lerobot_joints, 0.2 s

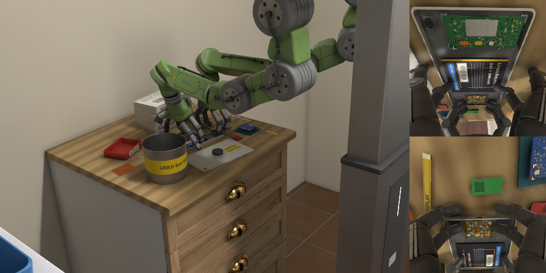R joints -27 4 49 45 41 -120 -104, 498 21 897, 0 1 -100, -99 13 0, 50, tips 18 -33 132, 18 33 132, -18 33 130, -18 -32 132. L joints 1 -7 59 45 58 -122 -144, 514 135 909, -2 -27 -96, 99 -14 2, 126, tips 19 90 138, 18 -90 139, -18 -55 145, -18 37 144. Torso joints 801. Base. Camera -632 1230 1628, 63 -65 -41, -74 -67 -6
{"right_j1.pos": -27.4, "right_j2.pos": 3.5, "right_j3.pos": 48.6, "right_j4.pos": 45.0, "right_j5.pos": 41.0, "right_j6.pos": -119.7, "right_j7.pos": -104.4, "right_grip.pos": 39, "right_thumb_x.pos": 18.2, "right_thumb_y.pos": -32.8, "right_thumb_z.pos": 132.0, "right_index_x.pos": 18.4, "right_index_y.pos": 32.8, "right_index_z.pos": 132.0, "right_middle_x.pos": -18.4, "right_middle_y.pos": 32.9, "right_middle_z.pos": 130.3, "right_ring_x.pos": -18.4, "right_ring_y.pos": -32.2, "right_ring_z.pos": 131.6, "left_j1.pos": 0.6, "left_j2.pos": -7.4, "left_j3.pos": 59.5, "left_j4.pos": 45.5, "left_j5.pos": 57.8, "left_j6.pos": -122.1, "left_j7.pos": -144.3, "left_grip.pos": 100, "left_thumb_x.pos": 18.6, "left_thumb_y.pos": 89.7, "left_thumb_z.pos": 138.1, "left_index_x.pos": 18.4, "left_index_y.pos": -89.8, "left_index_z.pos": 138.9, "left_middle_x.pos": -18.4, "left_middle_y.pos": -55.5, "left_middle_z.pos": 145.2, "left_ring_x.pos": -18.4, "left_ring_y.pos": 37.2, "left_ring_z.pos": 143.5, "t1.pos": 801.1, "forward.pos": 0.0, "left.pos": 0.0, "turn_left.pos": 0.0}

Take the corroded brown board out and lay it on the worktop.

{"right_j1.pos": -27.5, "right_j2.pos": 4.2, "right_j3.pos": 47.7, "right_j4.pos": 44.5, "right_j5.pos": 40.4, "right_j6.pos": -119.0, "right_j7.pos": -104.8, "right_grip.pos": 39, "right_thumb_x.pos": 18.2, "right_thumb_y.pos": -31.4, "right_thumb_z.pos": 131.0, "right_index_x.pos": 18.4, "right_index_y.pos": 31.3, "right_index_z.pos": 130.9, "right_middle_x.pos": -18.4, "right_middle_y.pos": 31.1, "right_middle_z.pos": 132.3, "right_ring_x.pos": -18.4, "right_ring_y.pos": -32.0, "right_ring_z.pos": 131.4, "left_j1.pos": 0.2, "left_j2.pos": -7.2, "left_j3.pos": 57.6, "left_j4.pos": 45.5, "left_j5.pos": 55.8, "left_j6.pos": -120.3, "left_j7.pos": -145.2, "left_grip.pos": 100, "left_thumb_x.pos": 18.6, "left_thumb_y.pos": 89.6, "left_thumb_z.pos": 138.2, "left_index_x.pos": 18.4, "left_index_y.pos": -89.7, "left_index_z.pos": 139.0, "left_middle_x.pos": -18.4, "left_middle_y.pos": -50.7, "left_middle_z.pos": 147.2, "left_ring_x.pos": -18.4, "left_ring_y.pos": 39.5, "left_ring_z.pos": 145.7, "t1.pos": 799.9, "forward.pos": 0.0, "left.pos": -0.1, "turn_left.pos": 0.0}
